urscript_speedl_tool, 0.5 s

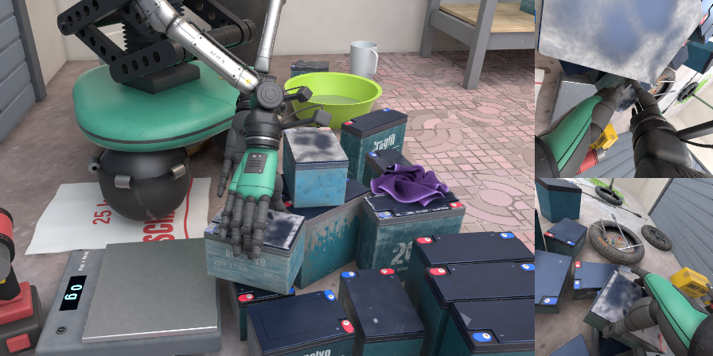R 8 489 672, 14 99 -4, -32 0 -95, 96, tips 24 2 126, 25 138 103, 3 112 126, -15 125 114, -37 122 87. L -48 392 739, -28 -19 -94, -8 -97 21, 33, tips 56 -104 75, 27 -144 97, 6 -159 94, -17 -145 97, -40 -123 85. Camera 671, 0 50 87, 100 -1 0

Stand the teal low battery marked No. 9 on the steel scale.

speedl(in_tool([-0.001, 0.002, 0.000, 0.00, 0.00, 0.00]), a=5) # right
rq_move(21) # right
set_thumb([0.006, 0.024, -0.006]) # right
set_index([0.000, 0.000, 0.000]) # right
set_middle([0.000, -0.004, -0.001]) # right
set_ring([0.000, 0.000, 0.000]) # right
set_little([0.000, 0.000, 0.000]) # right
speedl(in_tool([0.000, 0.001, 0.000, 0.00, 0.00, 0.00]), a=5) # left
rq_move(167) # left
set_thumb([0.000, 0.000, 0.000]) # left
set_index([0.000, 0.000, 0.000]) # left
set_middle([0.000, 0.000, 0.000]) # left
set_ring([0.000, 0.000, 0.000]) # left
set_little([0.000, 0.000, 0.000]) # left
